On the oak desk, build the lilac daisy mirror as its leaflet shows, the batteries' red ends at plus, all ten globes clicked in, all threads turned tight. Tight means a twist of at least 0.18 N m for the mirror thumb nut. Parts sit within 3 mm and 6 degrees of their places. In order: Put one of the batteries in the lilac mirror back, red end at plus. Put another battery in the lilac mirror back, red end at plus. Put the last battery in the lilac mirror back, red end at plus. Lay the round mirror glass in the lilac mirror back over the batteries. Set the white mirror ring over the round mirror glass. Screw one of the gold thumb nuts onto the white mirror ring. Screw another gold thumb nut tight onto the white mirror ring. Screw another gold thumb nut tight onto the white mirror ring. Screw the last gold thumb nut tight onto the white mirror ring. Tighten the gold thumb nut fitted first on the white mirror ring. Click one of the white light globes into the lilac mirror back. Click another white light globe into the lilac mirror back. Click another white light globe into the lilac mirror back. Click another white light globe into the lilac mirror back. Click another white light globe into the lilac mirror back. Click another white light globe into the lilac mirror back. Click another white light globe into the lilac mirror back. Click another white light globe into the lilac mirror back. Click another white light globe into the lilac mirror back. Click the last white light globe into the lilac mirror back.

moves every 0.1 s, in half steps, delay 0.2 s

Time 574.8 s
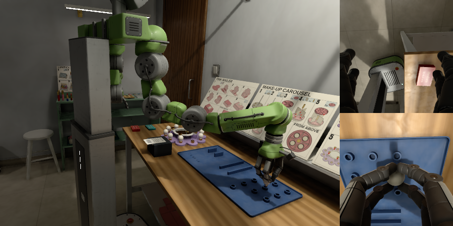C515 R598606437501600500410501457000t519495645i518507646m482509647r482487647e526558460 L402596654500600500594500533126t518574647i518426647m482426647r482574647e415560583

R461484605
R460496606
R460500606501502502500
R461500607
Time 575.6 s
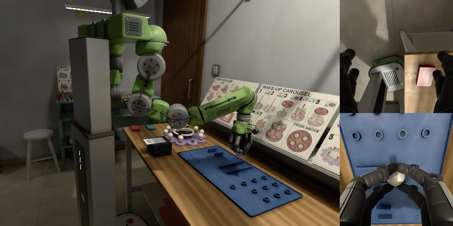C515 R583600479501600499409500458000t519495645i518507646m482509646r482487647e510560475 L402596655500600500594500533126t518574647i518426647m482426647r482574647e415560583

R457500605
R456500604
R456500604
R456500601
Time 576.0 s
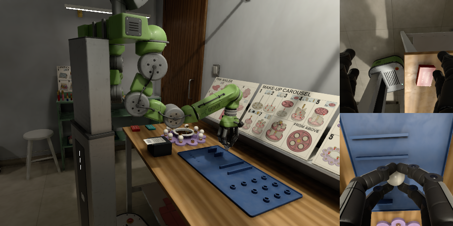C515 R574600500501600499409500459000t519495645i518507646m482509646r482487647e504562481 L402596655500600500594500533126t518574647i518426647m482426647r482574647e415560583

R454500602
R454500602503502500500
R454498602
R453498601
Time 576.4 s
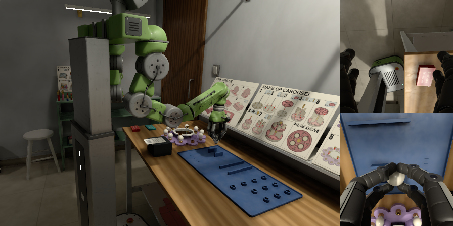C515 R565600522501600499409500459000t519495645i518507646m482509646r482487647e502563486 L402596655500600500594500533126t518574647i518426647m482426647r482574647e415560583

R452498599
R452500599501502502500
R452500596
R454502595
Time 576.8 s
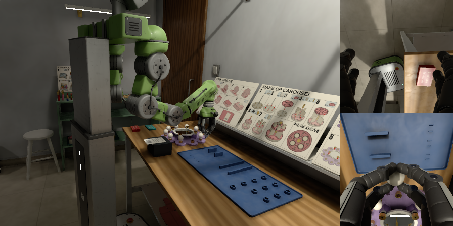C515 R555600543501600499409500460000t519495645i518507646m482509646r482487647e502564493 L402596655500600500594500533126t518574647i518426647m482426647r482574647e415560583

R456508591
R460516586
R466522568
R477526542503502500500
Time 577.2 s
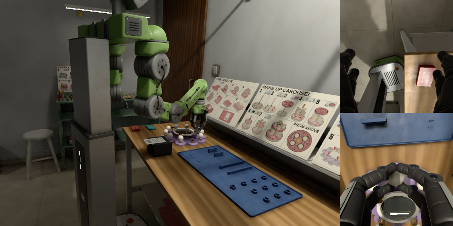C515 R546602563500600498408499460000t520495645i518507646m482509646r482487647e503564504 L402596655500600500594500533126t518574647i518426647m482426647r482574647e415560583

R489522518
R496514505
Rt499506497i500488494m500486494r500514494
R499500498
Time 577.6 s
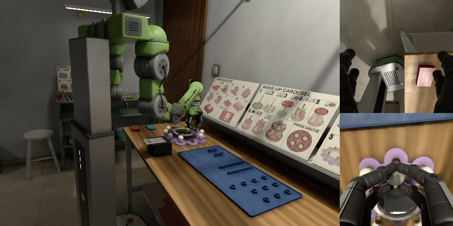C515 R542606571500600499408499461000t520495645i518507646m482509646r482487647e503568510 L402596655500600500594500533126t518574647i518426647m482426647r482574647e415560583

hold
hold
Re493462488
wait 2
R502500493
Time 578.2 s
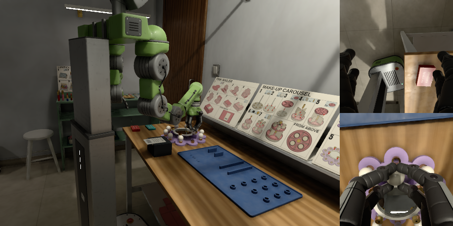C515 R542607572500600500408500461000t520495645i518507646m482509647r482487647e503569510 L402596655500600500594500533126t518574647i518426647m482426647r482574647e415560583

hold
hold
hold
R499516498
R498532497e496514495
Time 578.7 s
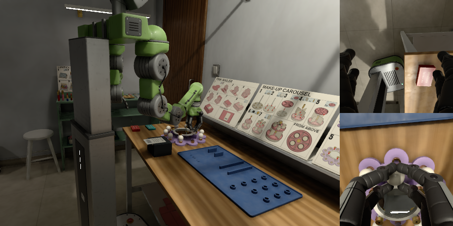C515 R542607571500600500408500461000t520495645i518507646m482509647r482487647e503569509 L402596655500600500594500533126t518574647i518426647m482426647r482574647e415560583

R498544497e493516490
R498544497502500499500
R498536497
R499522498
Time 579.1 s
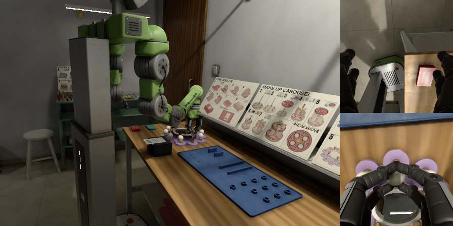C515 R542613571500600499408500461000t520495645i518507646m482509647r482487647e502571509 L402596655500600500594500533126t518574647i518426647m482426647r482574647e415560583

R500510497
hold
hold
hold
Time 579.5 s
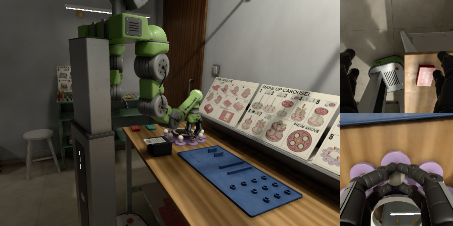C515 R542618571500600500408500461000t520495645i518507646m482509647r482487647e501573508 L402596655500600500594500533126t518574647i518426647m482426647r482574647e415560583

R499508498
R499516498
R500520497
R500524497t499507496i500485493m500484492r500516493
R500526497t499509496i500483492m500482491r500518492
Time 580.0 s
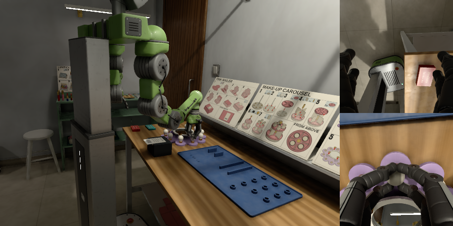C515 R542619571500600500408500461000t520495645i518508646m482509647r482487647e501574507 L402596655500600500594500533126t518574647i518426647m482426647r482574647e415560583

Rt499510496i500481491m500481490r500519491
R500516497
R500508497
R499500498
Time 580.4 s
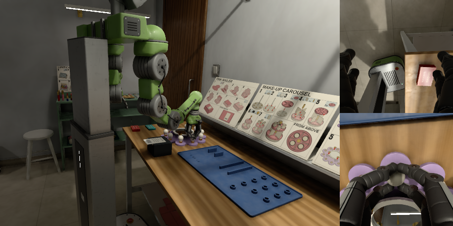C515 R542620571501600501408501461000t520496645i518508646m482509646r482488646e501574507 L401596654500600500594500533126t518574647i518426647m482426647r482574647e415560583

R499496498
R499494498
hold
hold
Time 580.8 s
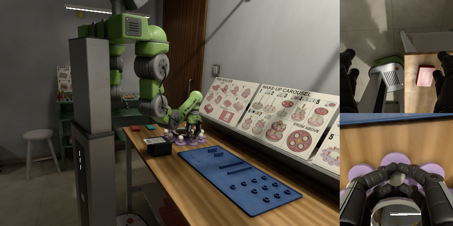C515 R542620571500600500408500461000t520496645i518508646m482509646r482488646e501574507 L402596655500600500594500533126t518574647i518426647m482426647r482574647e415560583

hold
R500496500t499509495i500482490m500481491
Rt499503497i500489494m500488494r500512494
R499482498t499491500i500503498m500502498r500500498
R500462497t499493501i500503500m500502500r500501500
R504436495t499488502i500511501m500509501r500495500
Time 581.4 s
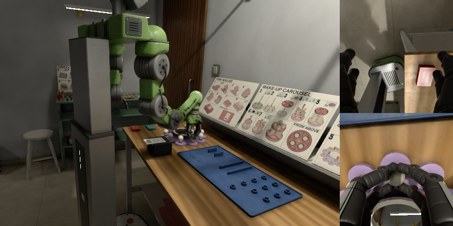C515 R541620571500600500408500461000t520495645i518508646m482509646r482488646e501574507 L402596655500600500594500533126t518574647i518426647m482426647r482574647e415560583

R505422486t499486502i500515502m500514502r500489502
R511414472t499483501i500518501m500517501r500484501
R517416457t500483500i500518500m500518500r500482500
R521418449t500485500i500516500m500516500r500484500
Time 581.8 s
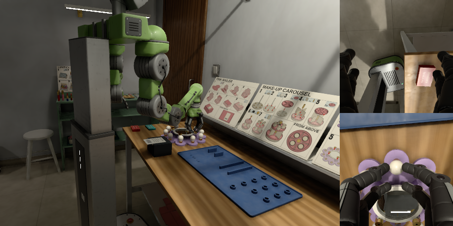C515 R542606570501600501408501461024t519479647i518519647m482519647r482481647e502569508 L402596655500600500594500533126t518574647i518426647m482426647r482574647e415560583

R520424447
R516440455
R512460466
R507480482
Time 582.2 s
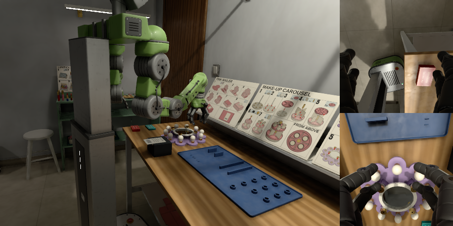C515 R546590560501600501408501461058t518463647i518537647m482536647r482464647e502558504 L402596655500600500594500533126t518574647i518426647m482426647r482574647e415560583

hold
hold
Re498484497 Le500502500
hold
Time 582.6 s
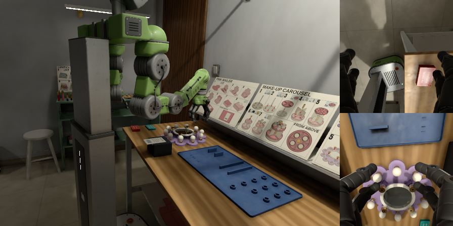C515 R548586557500600500408500461060t518462647i518538647m482537647r482463647e502552502 L402596655500600500594500533126t518574647i518426647m482426647r482574647e415560583

R499498496
hold
hold
hold
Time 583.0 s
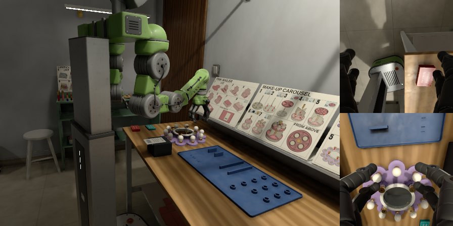C515 R548586557500600500408500461060t518462647i518538647m482538647r482463647e502550501 L402596655500600500594500533126t518574647i518426647m482426647r482574647e415560583

hold
hold
hold
hold
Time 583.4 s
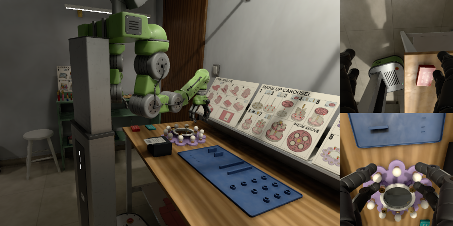C515 R548586557500600500408500461060t518462647i518538647m482538647r482463647e502550501 L402596655500600500594500533126t518574647i518426647m482426647r482574647e415560583

hold
hold
hold
hold
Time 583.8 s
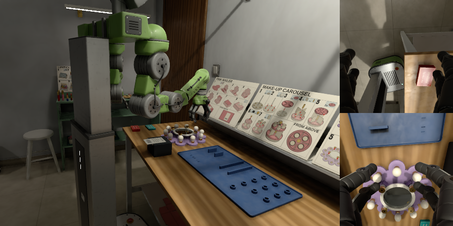C515 R548586557500600500408500461060t518462647i518538647m482538647r482463647e502550501 L402596655500600500594500533126t518574647i518426647m482426647r482574647e415560583

done
